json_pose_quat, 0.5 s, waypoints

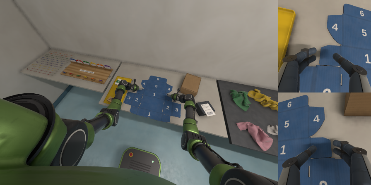R 713 -162 845, 54 11 -83, -1 -99 -14, 43, tips 0 -30 146, 12 30 146, -12 30 146. L 720 201 844, 54 -12 -83, -1 -99 14, 43, tips 0 30 146, 12 -29 147, -12 -29 147. Base. Head 15 55. Camera 105 19 1698, 55 15 -82, 26 -97 0
{"right": {"position": [0.713, -0.162, 0.845], "rotation": [0.066, -0.957, 0.023, -0.280], "gripper": 0.043, "thumb": [0.000, -0.030, 0.146], "index": [0.012, 0.030, 0.146], "middle": [-0.012, 0.030, 0.146]}, "left": {"position": [0.720, 0.201, 0.844], "rotation": [0.068, 0.957, 0.017, 0.281], "gripper": 0.043, "thumb": [0.000, 0.030, 0.146], "index": [0.012, -0.029, 0.147], "middle": [-0.012, -0.029, 0.147]}, "base": [0.000, 0.000, 0.000], "head": [0.261, 0.959]}

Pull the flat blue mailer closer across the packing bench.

{"right": {"position": [0.712, -0.162, 0.819], "rotation": [0.065, -0.958, 0.023, -0.277]}, "left": {"position": [0.719, 0.200, 0.818]}, "head": [0.264, 0.960]}
